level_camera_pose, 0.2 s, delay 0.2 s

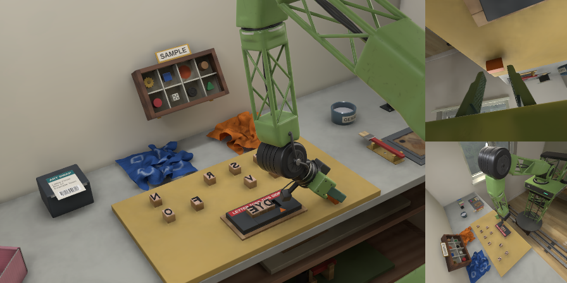R 260 889 1150, 62 72 32, -46 0 89, 44. Base. Camera 934, -4 52 85, 100 7 0
R565722537562572532454500589044 B500500500

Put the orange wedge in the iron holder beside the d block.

R565723538562572532454500589044
